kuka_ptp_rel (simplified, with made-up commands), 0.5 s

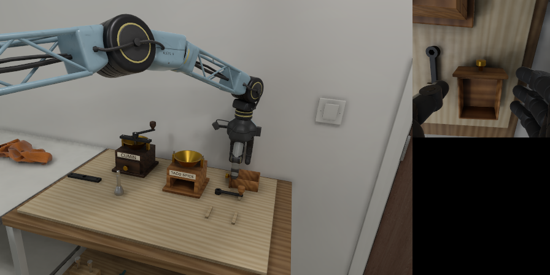R joints 1 77 -16 36 17 69 -34, 994 -85 84, 0 0 -100, 92 40 0, 100, tips 0 -63 176, 30 60 178, 0 60 178, -30 60 178. Torso joints 625. Camera 142 -557 550, 76 55 -36, 61 -79 6

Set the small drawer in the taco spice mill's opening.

PTP_REL {A1 0.24, A2 2.66, A3 0.43, A4 -1.19, A5 -0.11, A6 -1.58, A7 0.19}
GRIP(100.4)
